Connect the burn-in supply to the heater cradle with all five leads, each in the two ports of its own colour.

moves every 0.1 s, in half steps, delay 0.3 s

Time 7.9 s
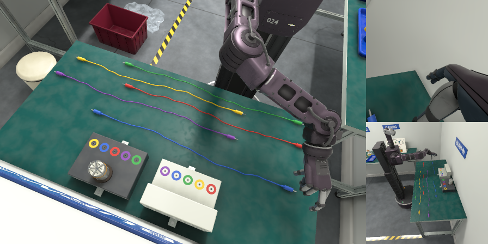C564 R591646275493597477504477403080t513489603i520589604m505590605r492534556l482533550e540594348

R496514520512528492500
R499508512507514496500
hold
R501500502500500500500
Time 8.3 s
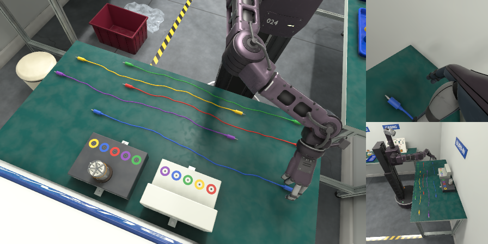C564 R589654282505600495464497407080t513489603i520589604m505590605r492534556l482533550e543597348

hold
hold
hold
hold
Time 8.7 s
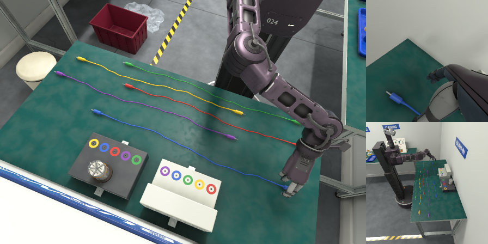C564 R588655283506600497458500409080t513489603i520589604m505590605r492534556l482533550e544598348

R501498502
R502498504
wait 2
R501498502
hold
Rt500504501i500495501m500495500
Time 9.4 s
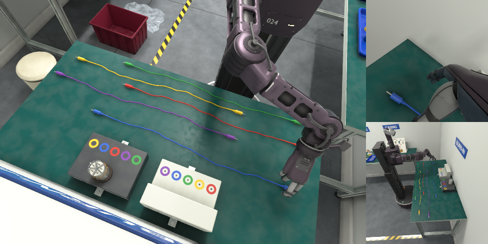C564 R588655283506600497458500409080t513489603i520589604m505590605r492534556l482533550e543598348

R503500501t500512501i500485501m500488500
R504504500t500511501m500488500
R508508498t500513500i500489500m500488500e508520503
R510512497500498500500t500511500i500489500m500488500e507526505
R510514497t500512500i500488500m500488500
R510514497t500513500i500489500m500488500
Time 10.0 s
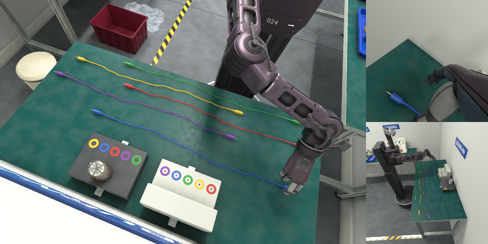C564 R589655283506600497458500409064t513500605i520575605m505578605r492534556l482533550e544598348

R510514497500498500500t500512500i500488500m500488500
R510512497t500510500i500494500m500488500
R510512497t500509500i500494500m500495500
R510512497498498501500t500503500i500496500m500495500
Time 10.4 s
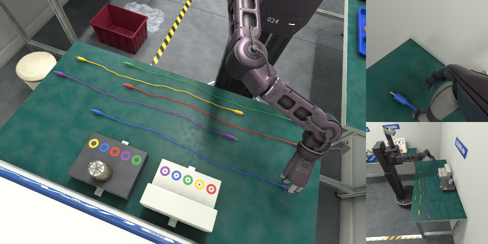C564 R590658282506600497459500409037t513514605i520562606m505564605r492534556l482533550e546602349

R510514497t500501500i500499500m500499500
R510512497t501509497i499494498m500493498r500500499l500500499
R510512497500498500500t500502500i500499500m500499500l500501500
R510512497t501509498i500495499m500496499l500500499
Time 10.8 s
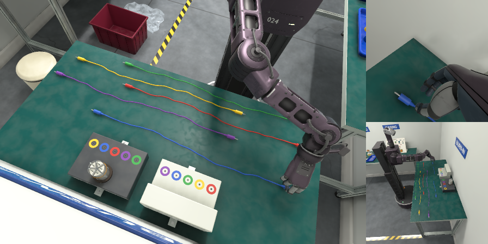C564 R592661281506600497460500408020t513523605i520555606m505556606r492534556l482533550e548603349

R510514497500498500500t499497501i501502501m500502501l500500501e512520505
R510514497e512520505
R508514498500498500500r500500501e510522506
R505512497i500501500e509512504
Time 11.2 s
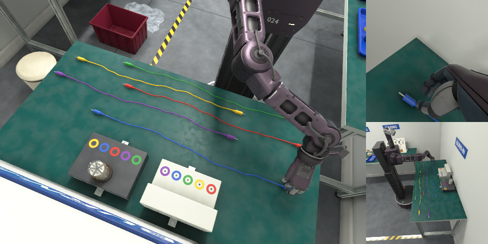C564 R594663280506600497461500408011t513528604i520552605m505552605r492534555l482533549e551605349

R506514499e509508504
R504516500
R504516500
R503516501
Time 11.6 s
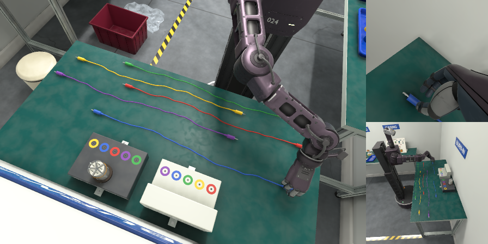C564 R595666280506600498462500407016t512525604i520554605m505554605r492534556l482533550e553609350

R503516501
R501516502
R501514502e505518506
R501510502e502518508
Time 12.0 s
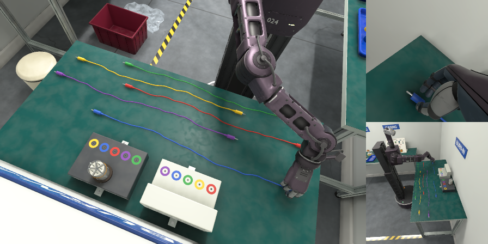C564 R595669279506600498462500408017t512525604i520554605m505554605r492534556l482533550e555610351

R501508502
R501506502
hold
hold
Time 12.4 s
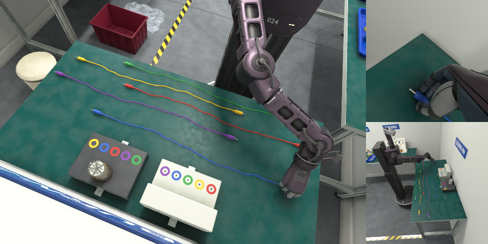C564 R595672279506600498462500407017t512525604i520554605m505554605r492534556l482533550e556613351

hold
R501502502
R500504500
Rm500501500
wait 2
R501504502t500505500i500495500m500496501
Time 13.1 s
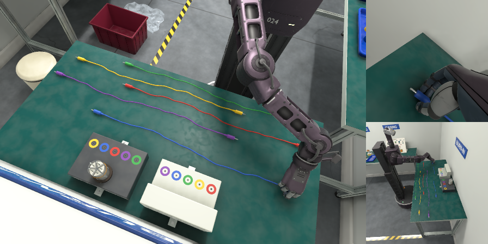C564 R595673279506600497462500407016t512525604i520554605m505553605r492534556l482533550e557614352

R500506500
Ri500495500
Rt500499500i500494500m500495500
Rt501506498i499497499m500498499r500500499l500500499
Rt502515495i498494497m500494497r500500498l500500498
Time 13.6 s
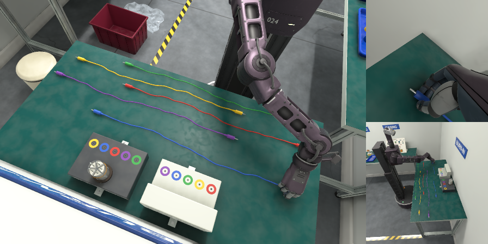C564 R595673279506600497462500407011t512527605i520550606m505551605r492534556l482533550e557614352

Rt503524491i498491496m499492496r500500497
Rt503524490i498489495m499491496l501500498
Rr500500498l501500498
Rm500490496r500500498
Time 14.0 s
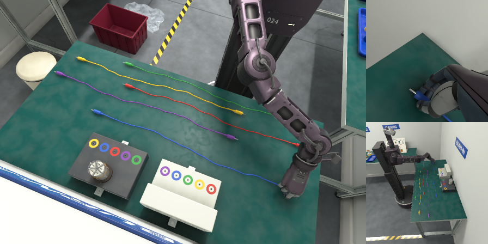C564 R595673279506600497462500407009t513528604i520549605m505549604r492534555l482533549e557614352

Rr500500498l500500498
R501504502
R501494502r500500498l500500498
R501478502
R497454504i498488495r500500498l500501498
R492430506498498501500
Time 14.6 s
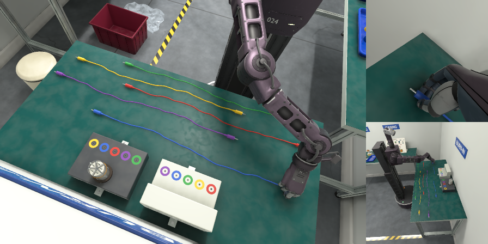C564 R595673279506600497462500408007t513529604i520549605m506549604r492534551l482533546e557614352

R481410512496494506500
R467398514493486517500m498489495r499501499l500501499e439442486
R451402518488476533500e432426489
R438416520482466549500e434404493
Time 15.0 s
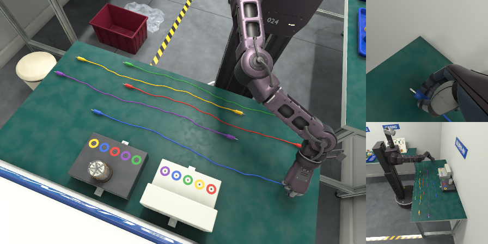C564 R595666279506600497462500407007t513530604i521549605m506550605r492534549l482534544e553611351

R425436520480460557500e435392499
R410454516480460559500r500501499l500501499e436398510
R400466515480460559500e428426518
R395474515480460557500e423446525
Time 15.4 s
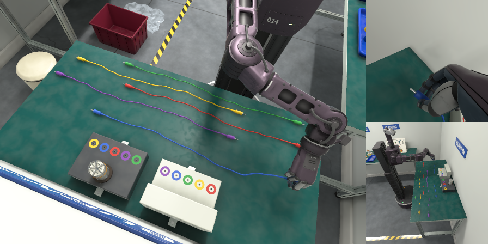C564 R586648282488599489477486404007t513530604i521549605m505550605r491534548l482535543e541598349

R397476514480458557500e419464530
R395480515480458557500e417478535
R397478514480460557500e418478541
R395480515480460557500e412492549
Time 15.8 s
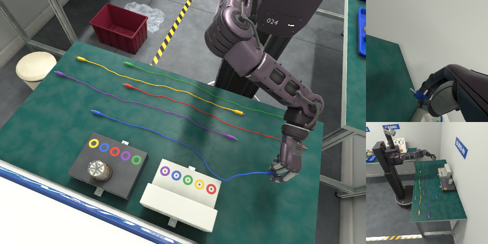C564 R567640284458585469511470405007t513530604i521549605m505550605r492535547l482536543e528582351

R396478512480460557500e401514561
R394480513478458558500e391532577
R392480512478458558500e388544594
R393482514477458556500e399550602
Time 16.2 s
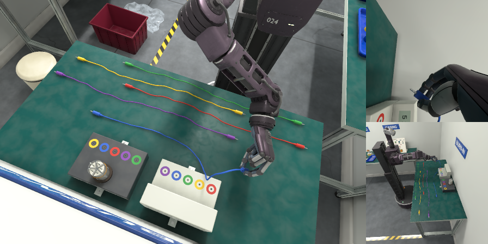C564 R546635285442560445548470417007t513530604i521549605m505550605r492535547l482536543e512578359

R392488512477460556500
R392502512479462556500
R405522512486474538500e458548573
R424538509494488519500
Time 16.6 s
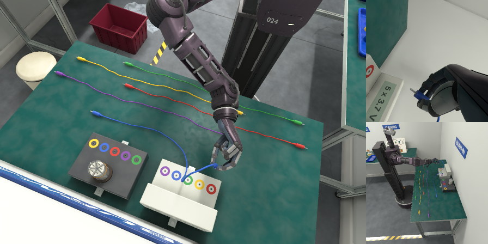C564 R525631287444529422577483438007t513530604i521549605m505550605r492535547l482536543e491585375

R449542506
R472534503
R489520501
R498508501
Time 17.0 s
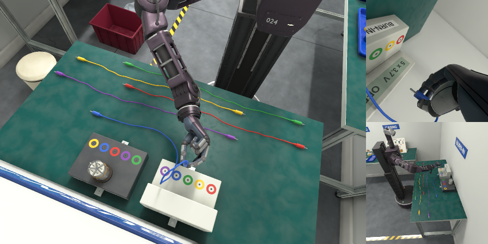C564 R506635289454507411589500454007t513529604i521549605m505550605r492535547l482536543e482595390

R503498501
hold
hold
hold
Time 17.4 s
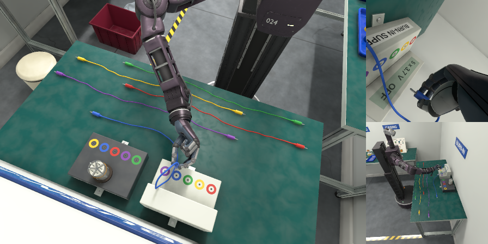C564 R503638289454507411589500454007t513529604i521549605m505550605r492535547l482536543e482597391

hold
R504496500
hold
hold
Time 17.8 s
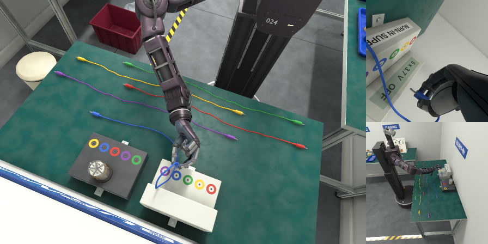C564 R503638289454507411589500454007t513529604i521549605m505550605r492535547l482536543e482597391

hold
R502512499t503521491i496488495m500489494r500501499
R503528496
R504546496497498499500
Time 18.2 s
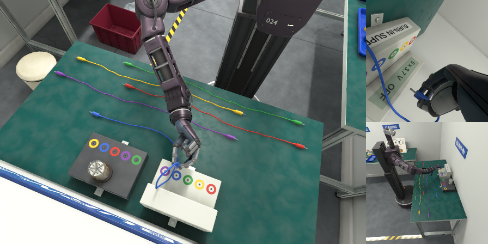C564 R503638289454507411589500454007t513529604i521549605m505550605r492535547l482536543e482597390

R504552494
R503554496
R503546496e516522483
R504538498
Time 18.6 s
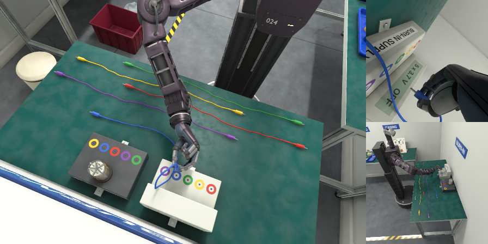C564 R503644288455506411589499455007t513529604i518549605m505549604r492536547l482536543e483600389

R504530498
R501522502
R501514502t501521491m499490495
hold
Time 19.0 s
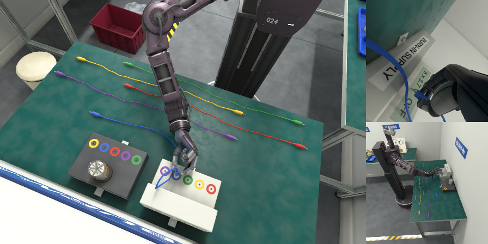C564 R503653287455506411589499455007t513529604i518549605m505549604r492536547l482536542e486605386

hold
R497498504
R492498506
R488498508
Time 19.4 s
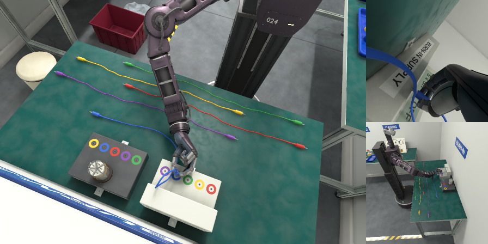C564 R503655287455506411589499455007t512529604i518549605m505549604r492536547l482536542e487607385

R488498508
R487498506
R489498505
R494500505
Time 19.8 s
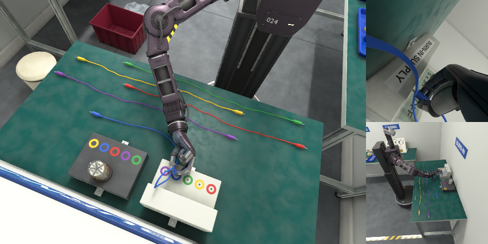C564 R501655288455506411589499455007t512529604i518549605m505549604r492536547l482536542e486607386

R499498503
R512498496
R521494492
R525492492
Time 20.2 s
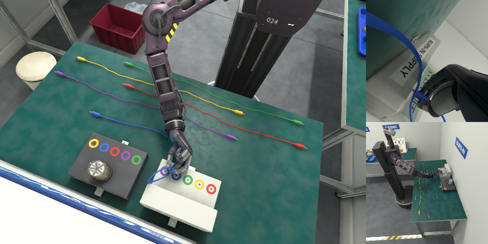C564 R500656289455506411589499455007t512529604i518549605m505549604r492536547l482536542e486607387

R520492495t500521491i499488495
R513494498
R506498499
R503502501
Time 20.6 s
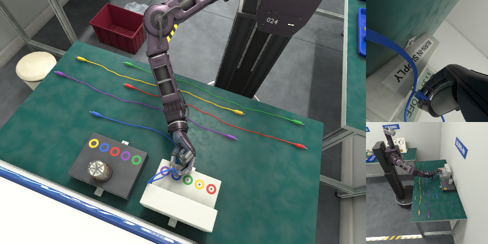C564 R503655287455506411589499455007t512529604i518549605m505549604r492536547l482536542e487607386

R503506501
R503508501
R503508501
R501506502
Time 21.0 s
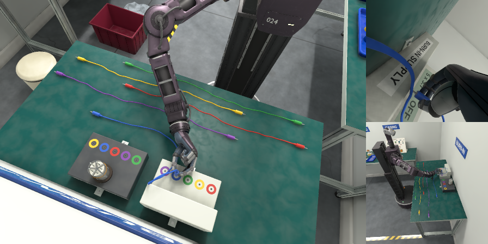C564 R503655287455506411589499455007t511529604i519549605m505549604r492536547l482536542e487607385

R501504502
R501502502
hold
hold
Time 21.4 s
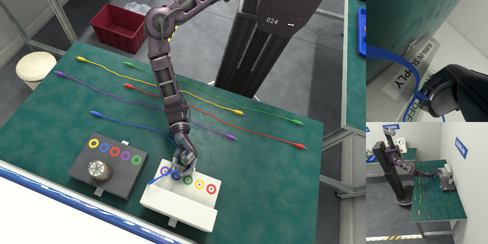C564 R503657287455506411589499455007t511529604i519549605m505549604r492536547l482536542e487609385

R501504502504500498500
R501506502509500496500
R501510502511500495500
R501512502509500496500
R501514502t504521492i499489496
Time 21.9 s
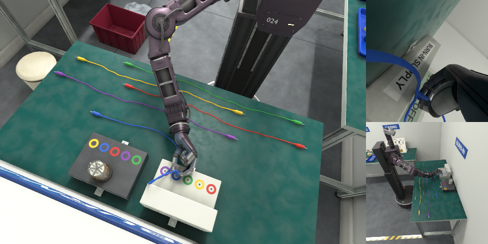C564 R503657287455507411589498455007t511529604i519549605m505549604r492536547l482536542e487609385

hold
R501506502
hold
hold
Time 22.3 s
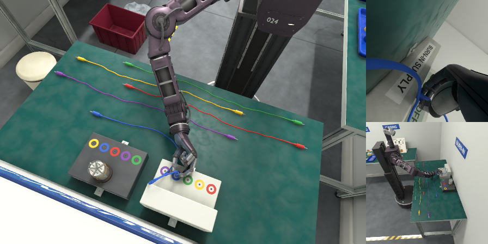C564 R503658287456512411589498455007t510529604i519549605m504550605r492536547l482536542e487608385

R501502502t502511496i500494498m500494497
R501496502504502498500t500500499i500499500m500499500
R501492502508506489500t500498500i500502500m500502500e496484500
R503486501512510480500t500497500i499504500m500504500
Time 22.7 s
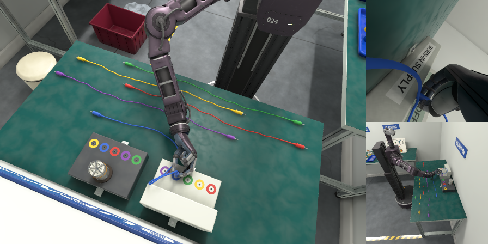C564 R503658287456512411589498455007t510529604i519549605m504550605r492536547l482536542e487608385

R502480499516514470500
R502476499521518462500
R502474499523522457500t501498500i500501500m500500501r500500501l500499501
R504474498525522456500t502499500i501501500r500498505l501498503
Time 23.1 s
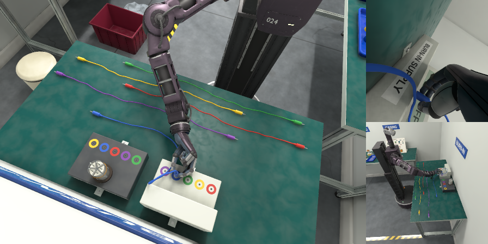C564 R503657287453521414587493451013t510527604i519552605m505552605r492536547l482536542e487606385

R501476497524522454500m501500500r500499504l501498505
R501476497523520457500r500499506l500499503
R499480498521518462500r500499504
R502482499516514470500r500499504l500500501
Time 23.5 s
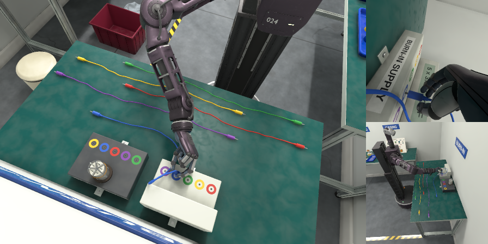C564 R503654287452547426575479437016t511525604i519554605m505553605r492535549l482534544e485601385

R500490500511510481500r500500502
Rr500500502l500500501
Rr500500501l500500501
R503498501l500500501
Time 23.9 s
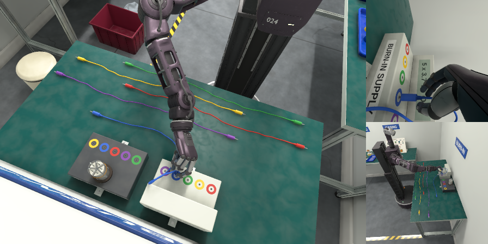C564 R503651287458567439561471426016t512525604i520554605m506554605r492534555l482533547e485593384

Rl500500501
R503500501t501504500i500495500m500496500l501499502
hold
R501502502i500495500m500496500
R503502501t500503501i500494500m500496501
Rt500503501i500495500m500496501
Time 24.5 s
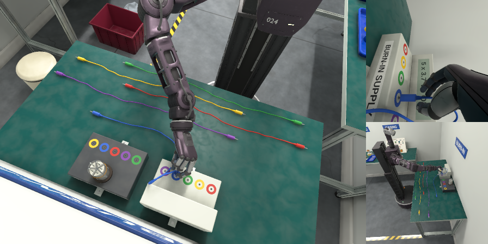C564 R503651287458568440560471426015t512525604i520553605m506553605r492534556l482533549e485592384

R503500501t500504500i500494500m500495500
Rt500506499i500494499m500494499
Rt500502499m500494499
R501502502i500499499m500494499
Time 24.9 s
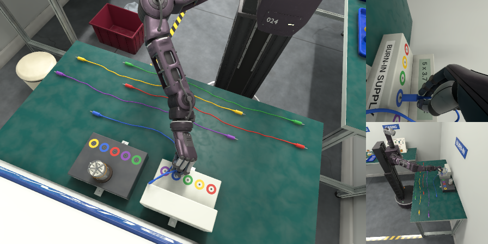C564 R503651287458568440560471426005t513530605i520546606m506548606r492534556l482532550e485593384

R501508502m499493499e503500496
R500516500t501506498i499497499m499497498e502508499
R500524500t502515495i498493498m499494496r500500498l500501499e502518499
R500532500t503522491i497489496m499491493l500500498e504526498
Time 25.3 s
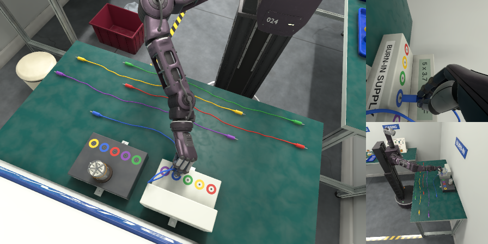C564 R503651287458568440560471426001t512530605i521543605m506544606r492534556l482532550e485593384

R498540501t503519493i497490496m499491495r500500497
R498542501t503512496i498493497m499494497l500500498
Rt502507498i498496498m499496498r500500498l500500498
hold
